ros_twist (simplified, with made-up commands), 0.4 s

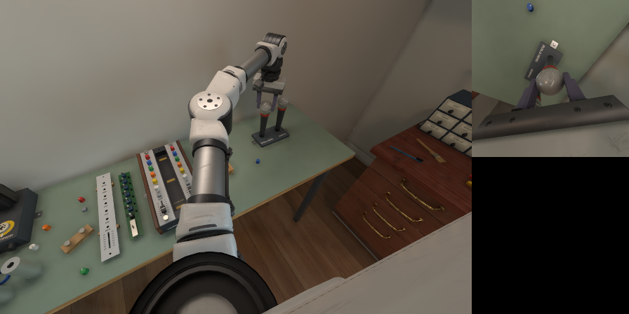R 814 -383 977, 1 -1 -100, 65 76 0, 49. Camera 243 -29 1417, 61 -24 -75, -36 -93 0

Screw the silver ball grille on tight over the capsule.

twist: {linear: {x: 0.000, y: 0.000, z: 0.000}, angular: {x: 0.00, y: 0.00, z: -0.01}}
gripper: {position: 0.059}
